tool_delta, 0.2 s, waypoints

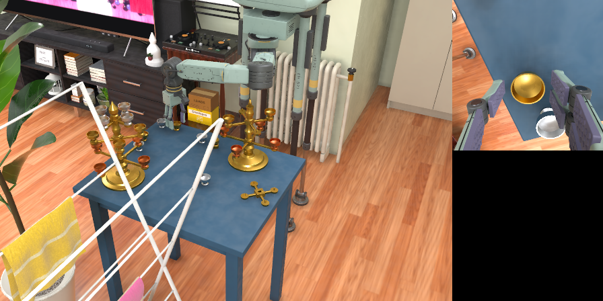R -210 1004 1716, 0 100 0, -74 0 -68, 57. Base. Camera 1044, 0 56 83, 100 0 0

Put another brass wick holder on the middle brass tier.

R500500509500500500458 B500500500
